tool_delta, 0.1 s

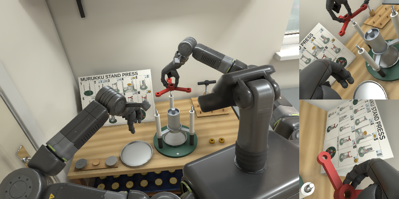R 51 555 897, 11 99 -5, -89 12 44, 29, tips 15 26 124, 24 69 125, 6 70 125, -10 43 56, -22 42 51. L -117 537 596, 0 100 0, -24 0 -97, 44, tips 15 -17 124, 23 -76 125, 6 -76 125, -10 -40 66, -22 -39 59. Base. Camera 794, -6 58 82, 99 11 0

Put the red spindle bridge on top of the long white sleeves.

R536484462500500500485t504533487i498483495m500483493r499500499l500500500 L500500500500500500501t500500500i500500500m500500500r500500500l500500500 B500500500
